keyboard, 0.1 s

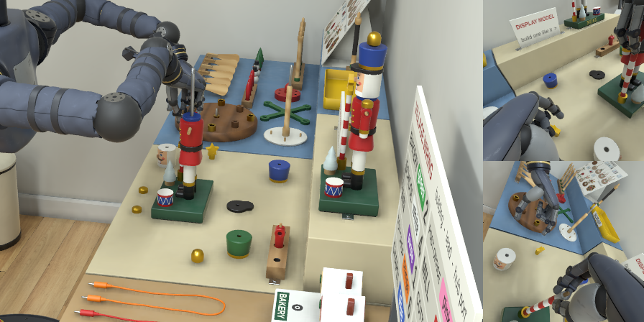R -106 748 1836, 4 100 3, 56 -5 82, 4, tips 15 37 125, 24 56 125, 5 57 125, -10 43 56, -22 42 51. L -113 812 2044, -16 90 -41, -93 1 37, 46, tips 15 -5 124, 15 -88 125, 6 -43 74, -10 -40 66, -22 -39 59. Base. Camera 953, 2 42 90, 100 -5 0

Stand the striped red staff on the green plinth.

R> z6 thumb 0 -1 0 index 0 1 0 middle 0 1 0
